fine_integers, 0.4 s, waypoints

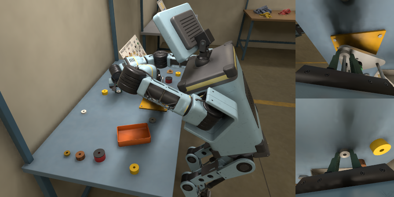R 683 -173 17, 16 -35 -92, 91 42 -1, 31. L 355 -79 79, -11 -36 -93, 96 -27 0, 31. Base. Camera 94 932 774, 26 -79 -56, -95 -31 -1
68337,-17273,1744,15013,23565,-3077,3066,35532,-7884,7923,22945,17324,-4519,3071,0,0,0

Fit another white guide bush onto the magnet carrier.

68340,-17238,1762,15008,23571,-3077,1954,35527,-7874,7865,22951,17328,-4518,4271,6,3,1
